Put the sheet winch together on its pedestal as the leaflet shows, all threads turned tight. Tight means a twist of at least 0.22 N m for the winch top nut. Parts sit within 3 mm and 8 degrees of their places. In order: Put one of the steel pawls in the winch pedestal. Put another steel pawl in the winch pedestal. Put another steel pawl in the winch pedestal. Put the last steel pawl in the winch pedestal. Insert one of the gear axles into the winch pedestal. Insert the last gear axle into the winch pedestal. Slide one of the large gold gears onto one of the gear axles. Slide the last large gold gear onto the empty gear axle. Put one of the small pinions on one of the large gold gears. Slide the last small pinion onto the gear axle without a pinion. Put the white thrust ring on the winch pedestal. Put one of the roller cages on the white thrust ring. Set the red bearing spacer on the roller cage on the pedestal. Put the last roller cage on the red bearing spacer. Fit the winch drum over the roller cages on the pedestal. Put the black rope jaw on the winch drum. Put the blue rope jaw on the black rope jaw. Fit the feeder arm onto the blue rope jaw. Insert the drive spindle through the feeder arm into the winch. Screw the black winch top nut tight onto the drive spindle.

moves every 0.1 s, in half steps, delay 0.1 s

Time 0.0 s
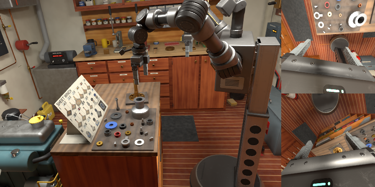C526 R569602587500600500463500407110e591525648 L492602497500600500537500593110e546526462

hold
R500496500 L500496500
R500488500e500488500 L500488500e500488500
R501476501e499474501 L501474501e499474499
R501464501e499462501 L501462501e499462499
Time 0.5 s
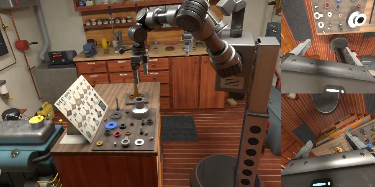C526 R569599587500600500463500407110e591522648 L492599497500600500537500593110e546524462

R503454500e501456499 L503454500e501456501
R501444499e506452497 L501446499e504452504
R500448500e504454499 L500448500e503452503
R500456500e500456500 L500456500e501456501
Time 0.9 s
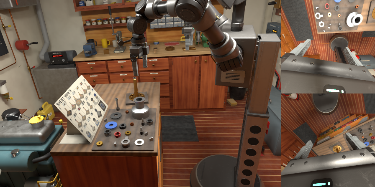C526 R570588587500600500462500407110e592512647 L493588497500600500537500593110e546514462

R500460500e500458500 L500460500e500458500
R499458501e500458500 L500458500e500458500
R499456501e500456500 L500456500e500458500
R500458500e500458500 L500456500e500458500
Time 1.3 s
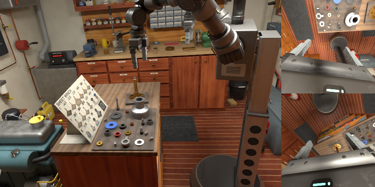C526 R569579587500600500463500407110e592503647 L492579497500600500537500593110e546505462

R501458499e500458500 L500458500e500458500
R501458499e500458500 L501458501e500458500
R501460501e499460501 L501460501e499460499
R501460501e499458501 L500460500e500458500
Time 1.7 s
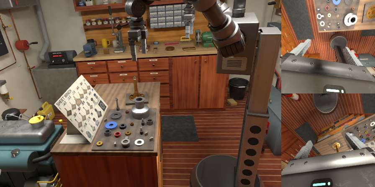C526 R570571587500600500463500407110e592495647 L493570497500600500537500593110e546496462

R500458500e500458500 L500458500e500458500
R500458500e500458500 L500456500e500458500
R500462500e497460500 L500460500e499460499
R500468500e493464501 L500470500e496464496
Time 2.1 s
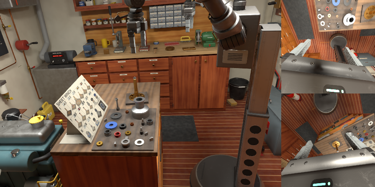C526 R570562587500600500463500407110e592486647 L492562497500600500537500593110e546487462

R500480500e493474501 L500482500e496474496
L500494500
hold
hold
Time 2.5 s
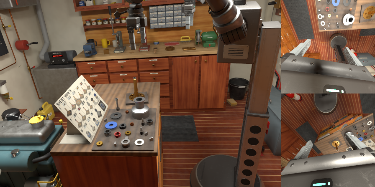C526 R569560587500600500463500407110e591483648 L492560497500600500538500593110e545484462

hold
hold
B500500501
B499500507
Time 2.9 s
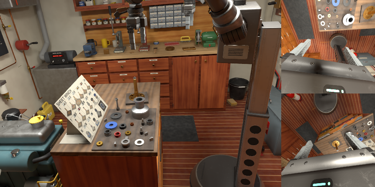C526 R570560587500600500463500407110e591483647 L492559497500600500537500593110e546484462

B497500516
B495500528
L503498494 B494500538
B493500547
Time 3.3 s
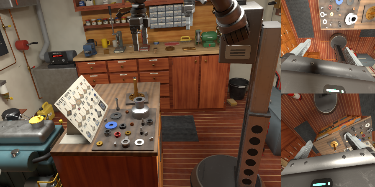C526 R569560582500600500469500405110e586483643 L498559486500600500531500595110e554484454

R502498496 L503500494 B491500556
L503500497 B490499562
B489499569
L504498499 B488499573
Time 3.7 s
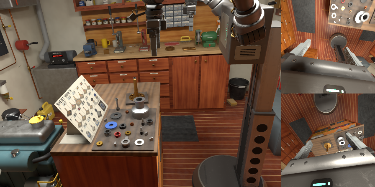C526 R568560567500600500487500401110e574483630 L517560459500600500513500599110e577484439

B487499578
R504498499 B487499581
B487499581
B486499581
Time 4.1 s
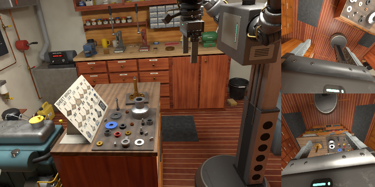C526 R573559547500600500511500401110e563482611 L548560431500600500489500599110e611484426

B487499579
R500500503 B487499577
B488499572
B489499566
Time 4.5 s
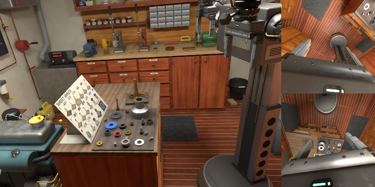C526 R581559531500600500533500406110e557482590 L583559412500600500467500594110e646484421

B491499560
B492499550
L494500503 B493500541
R496500504 B495500532
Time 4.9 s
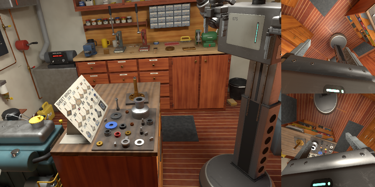C526 R589559520500600500547500412110e556482576 L609560403500600500453500588110e670484422

B496500523
B498500513
R497500503 L496500501 B501500507
L496500501 B505500510
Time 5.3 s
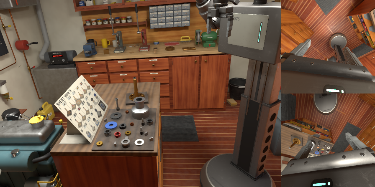C526 R591559518500600500552500414110e555482571 L617559402500600500448500586110e677484423

B510500521
L499500499 B515500533
R500502494 B520501544
B524501554
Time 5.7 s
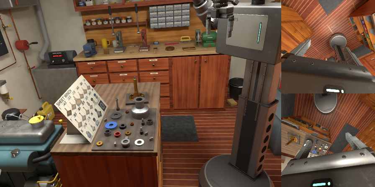C526 R589559510500600500559500419110e549483559 L625559396500600500441500581110e683484422

R502500493 L503502494 B528501562
B531502569
L501500499 B533502575
B535502577
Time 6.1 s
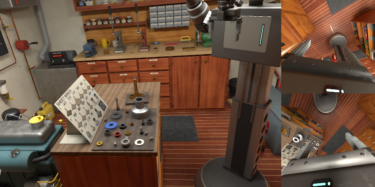C526 R589559488500600500574500432110e540483529 L647559384500600500426500568110e699484421

R503500500 B537503580
B537503582
L503502497 B536503580
B534503575
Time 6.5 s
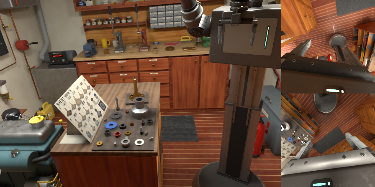C526 R594560463500600500587500452110e537483492 L675559376500600500412500548110e717484425

B533502571
B530502564
B526502558
L497498503 B522502550
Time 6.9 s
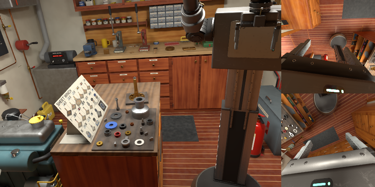C526 R603560444500600500595500470110e542483461 L700560374500600500405500530110e731484430

B518501538
L499498501 B513501526
B508501516
R494498505 L493496504
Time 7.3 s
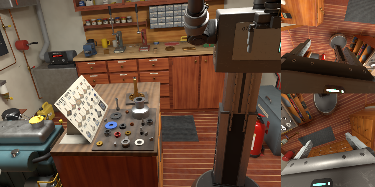C526 R609560435500600500598500478110e546483447 L711560374500600500402500521110e736484433

B502501494
B503500484
L499500501 B506500472
L497502494 B509500463
